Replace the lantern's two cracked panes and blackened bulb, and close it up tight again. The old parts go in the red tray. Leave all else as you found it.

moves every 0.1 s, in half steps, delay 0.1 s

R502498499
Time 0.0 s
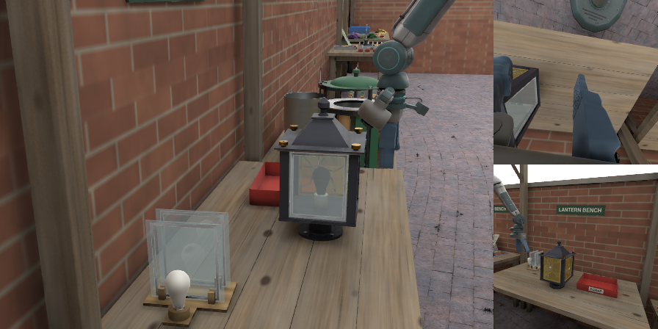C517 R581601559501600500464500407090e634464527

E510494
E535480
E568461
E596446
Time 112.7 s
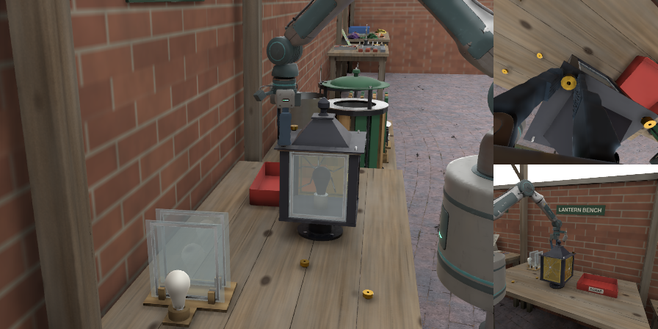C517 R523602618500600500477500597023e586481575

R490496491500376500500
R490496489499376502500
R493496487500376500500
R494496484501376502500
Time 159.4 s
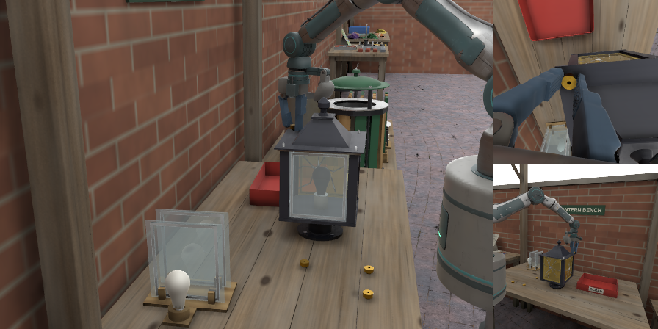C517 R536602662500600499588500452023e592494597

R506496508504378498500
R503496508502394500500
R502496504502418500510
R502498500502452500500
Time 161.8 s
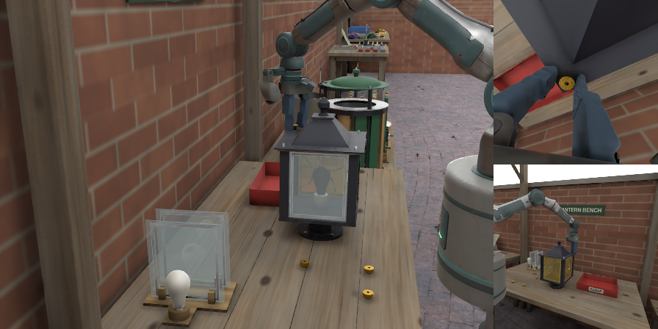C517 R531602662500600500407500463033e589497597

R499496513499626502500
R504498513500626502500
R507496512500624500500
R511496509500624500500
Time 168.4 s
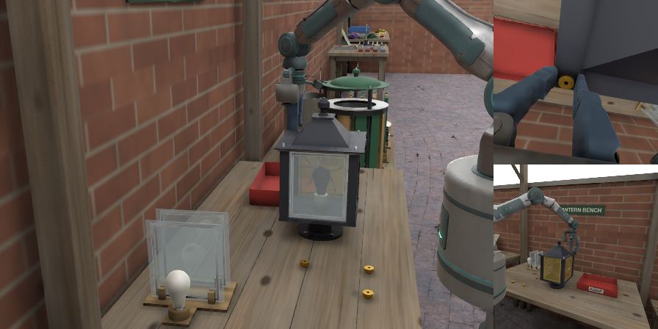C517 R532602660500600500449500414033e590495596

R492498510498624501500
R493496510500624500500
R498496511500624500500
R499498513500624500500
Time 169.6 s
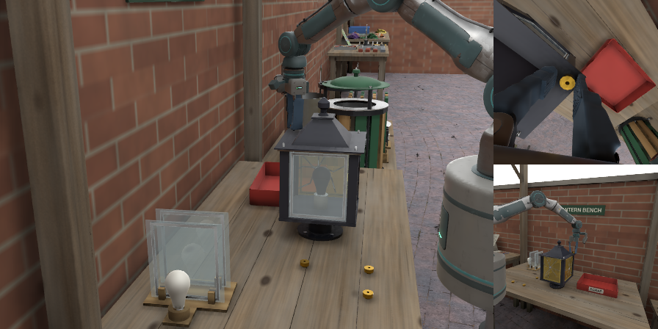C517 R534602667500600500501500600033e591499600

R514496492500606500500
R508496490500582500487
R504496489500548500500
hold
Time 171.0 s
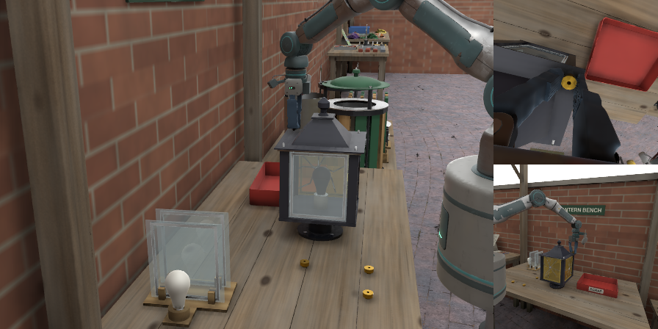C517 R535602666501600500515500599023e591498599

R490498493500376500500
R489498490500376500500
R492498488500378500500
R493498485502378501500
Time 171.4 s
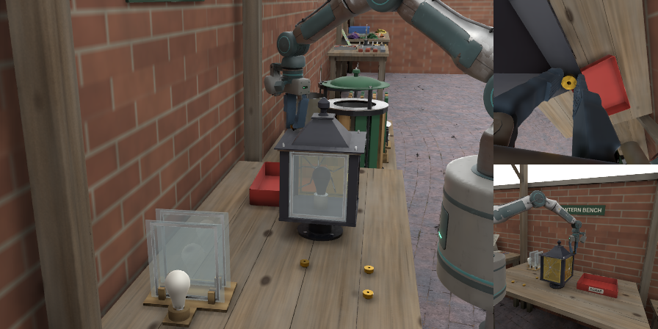C517 R532602666500600500435500576023e590499599

R495498483500378500500
R499498482500376500500
R500498481500376500500
R504498481500378500500
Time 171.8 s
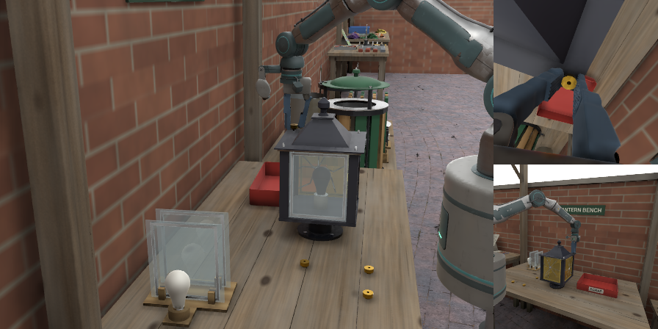C517 R531602663500600501401500489023e589497598

R506498483500378500500
R509498484501378498500
R511498486501378498500
R514498488500378497500
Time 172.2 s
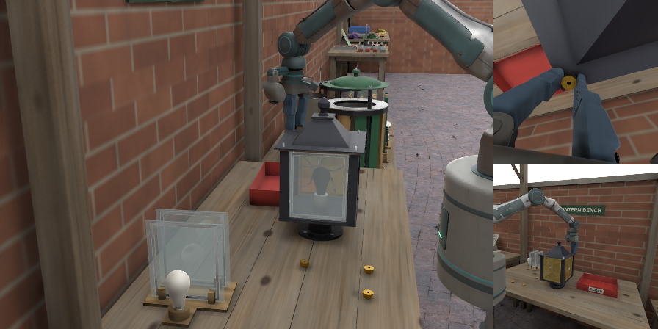C517 R532602661499600501443500418023e590495596

R515498490501376497500
R515498494499376498500
R515498495500380498500
R514498499500398498500
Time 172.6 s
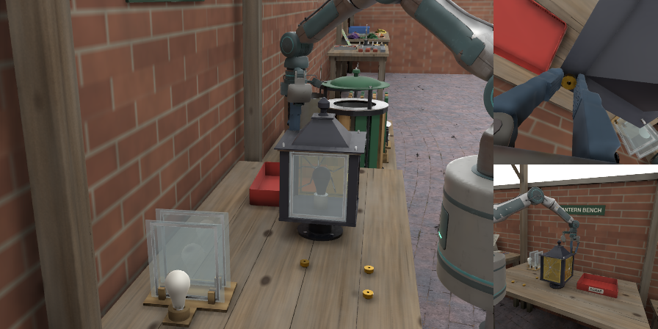C517 R535602661500600500526500403023e591494596

R511498499500420500500
R507498499500452500500
hold
hold
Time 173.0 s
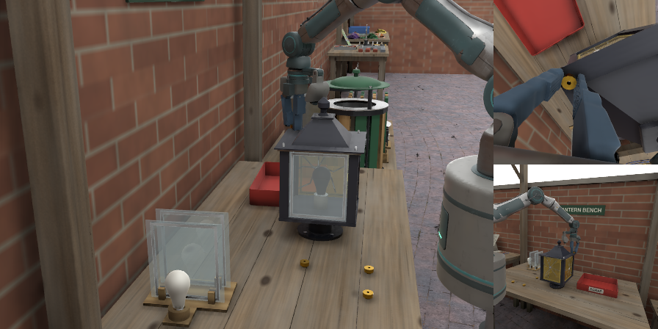C517 R536602661500600499560500420023e592494597

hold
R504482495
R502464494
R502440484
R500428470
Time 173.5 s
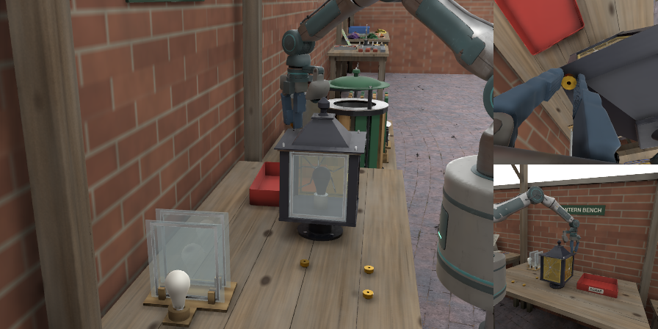C517 R536598661500600499560500420023e593491595

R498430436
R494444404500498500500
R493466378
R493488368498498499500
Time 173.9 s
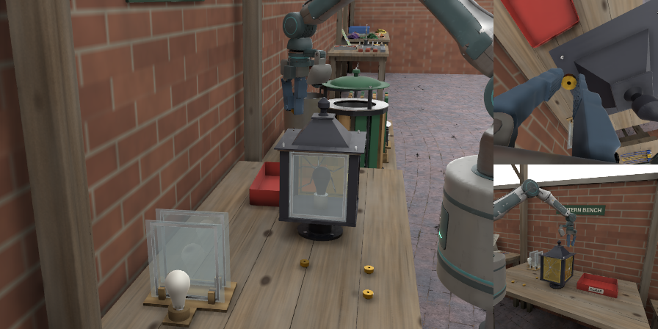C517 R535586647500600500560501420023e596478583

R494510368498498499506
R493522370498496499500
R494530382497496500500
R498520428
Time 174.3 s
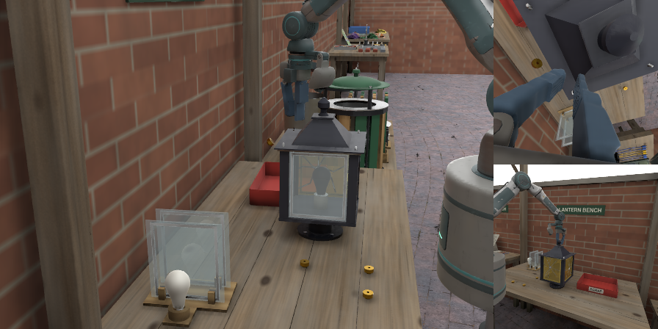C517 R534588624500600501562500421019e597472573

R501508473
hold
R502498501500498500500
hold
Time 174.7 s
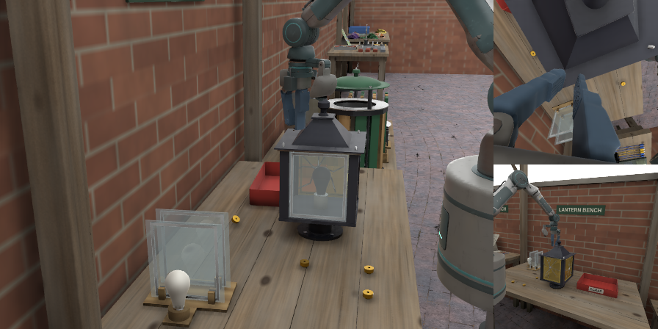C517 R533590615500600500562500422019e597471569

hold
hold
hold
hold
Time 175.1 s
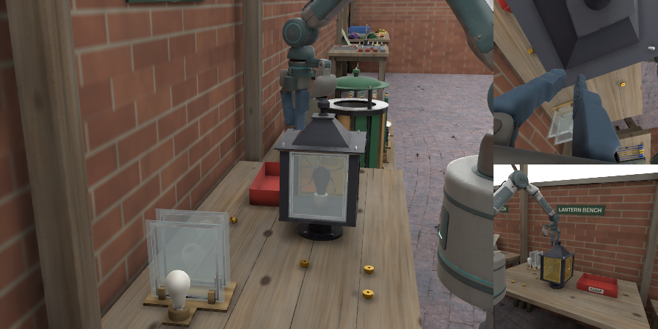C517 R533590615500600500563500422019e597471569

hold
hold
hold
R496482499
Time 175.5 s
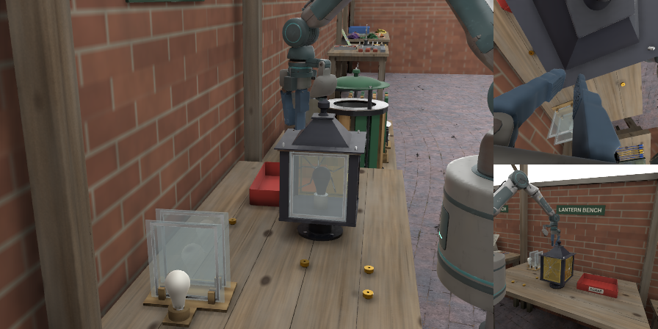C517 R533590615500600500563500422019e597471569

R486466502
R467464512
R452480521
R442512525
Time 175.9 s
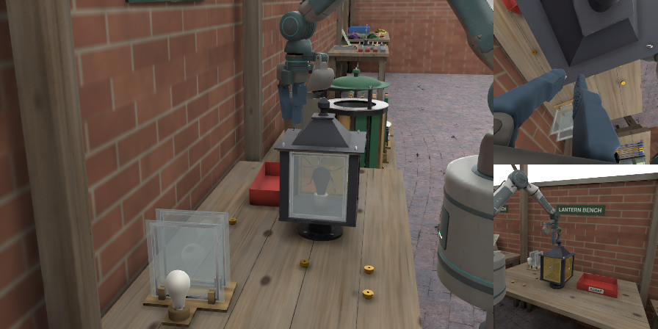C517 R529585616500600500563500422019e595472570

R441536522
R454542512
R473532504
R490514500
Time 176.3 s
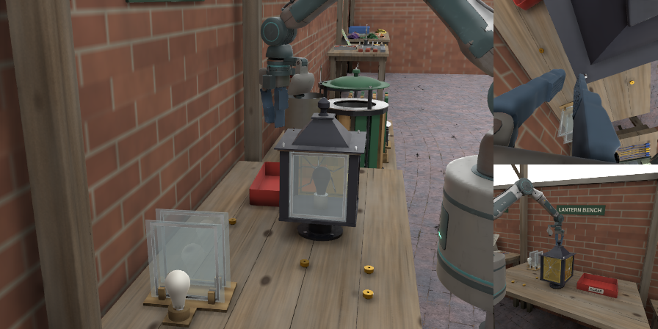C517 R519591621501600500563499422019e587479574

R498504499
hold
hold
hold
hold
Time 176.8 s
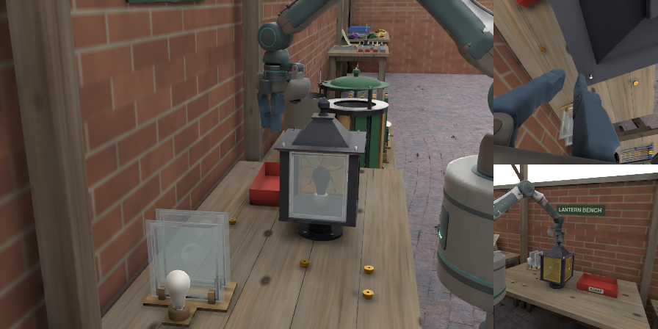C517 R517593621500600500563500422019e586481574

hold
R503496500
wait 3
R501496496
R501488496e496494502
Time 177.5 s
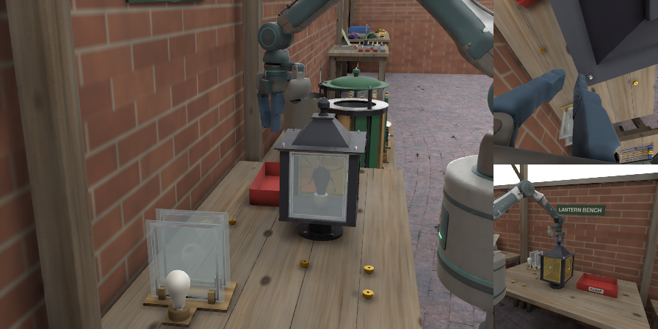C517 R517593621500600500563500422019e586481574

R503472497e496480502
R501462498e496468502
R501466498e495472503
R501482498
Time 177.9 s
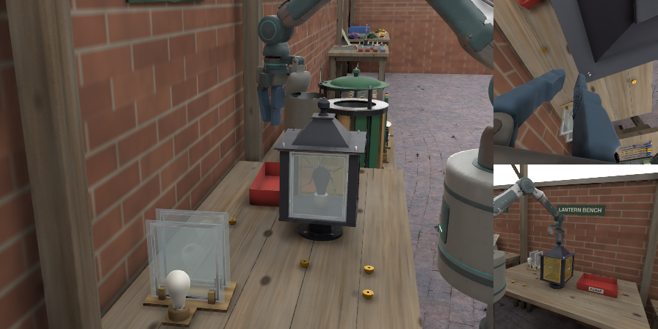C517 R517587621500600500563500422019e586475574

hold
R503498497
hold
hold
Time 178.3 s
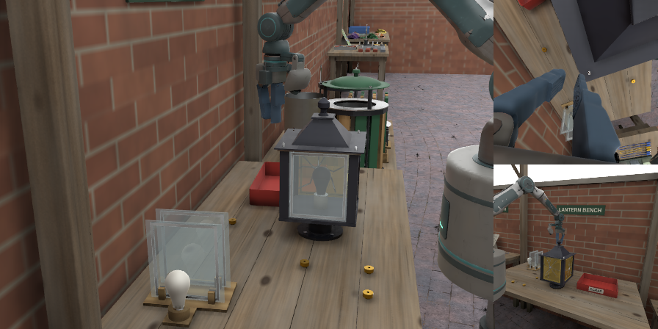C517 R517587621500600500563500422019e586475574

hold
B503498500
B512491500
B525482501
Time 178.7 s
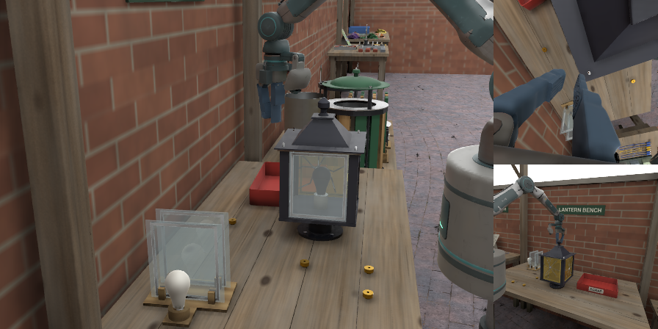C517 R517587622500600500563500422019e585475576

B537474501
B543470501
B541471501
B533476501
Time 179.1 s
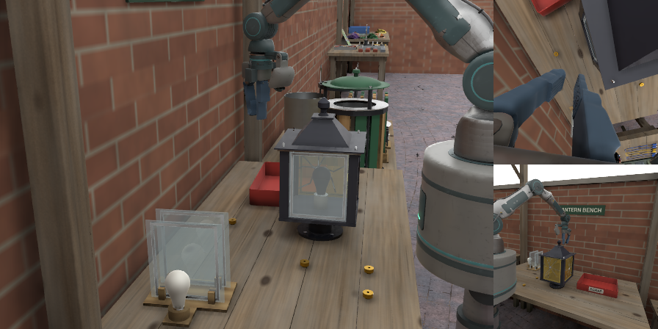C517 R506588637500600500563500423019e576475588

B520486500
hold
hold
hold
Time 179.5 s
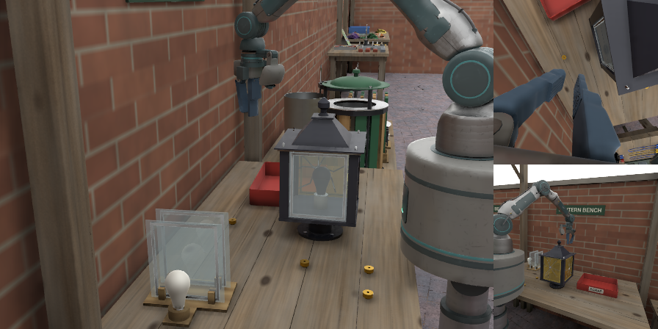C517 R502587643500600500563500423019e571474597

hold
hold
R492490501500500500515
R483482499
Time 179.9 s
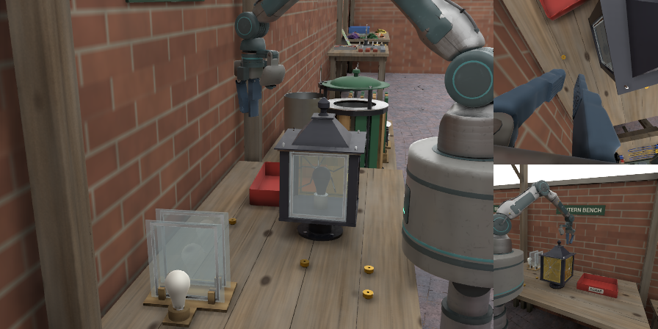C517 R501587643500600500563500423020e571475597

R468502505502506501500
R458536507500510500500
R456574511500518500500
R460598510500524500500
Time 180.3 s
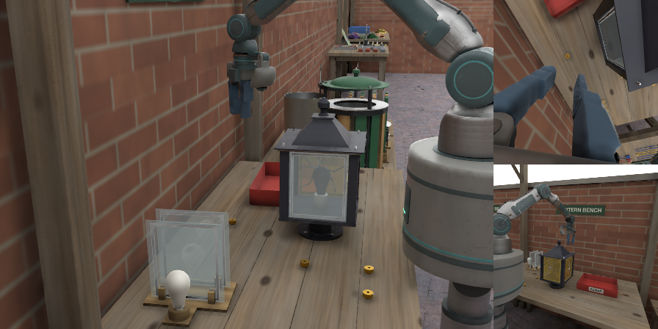C517 R495590645500600500560500420034e567479598

R474612506500528500500
R482614503501530503500
R486614501501530503500
R487614500501530503500
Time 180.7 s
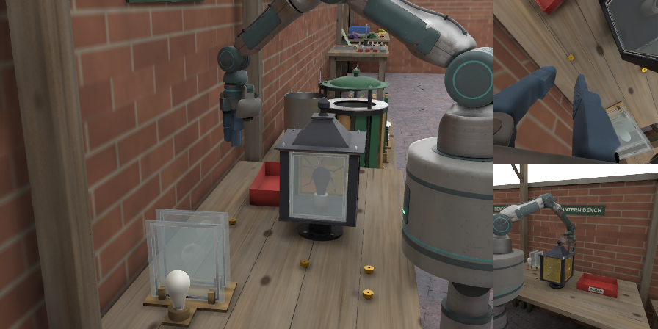C517 R489613646501600500542499409034e557494604

R487616501502530501500
R487618500502532501500
R490616499499532502500
R494614499500530502500
